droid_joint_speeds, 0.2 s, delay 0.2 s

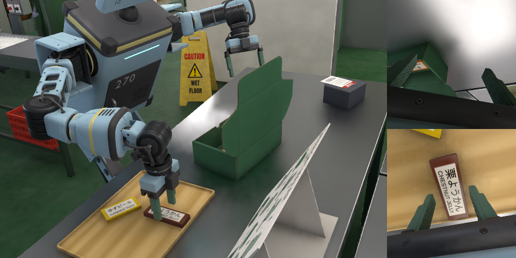R joints 115 49 -91 74 89 -85 14, 602 -376 39, 0 1 -100, -20 98 1, 57. L joints 127 71 -84 133 88 -75 28, 447 251 176, 36 -25 -90, 57 82 1, 110. Torso joints 365. Base. Camera 1227 -916 710, -59 65 -48, 76 64 -8

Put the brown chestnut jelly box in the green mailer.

[-0.01, -0.02, 0.00, -0.03, 0.00, -0.01, -0.06, 0.48, 0.00, 0.00, 0.00, 0.00, 0.00, 0.00, 0.00, 0.00, 0.000, 0.000, 0.000, 0.00]
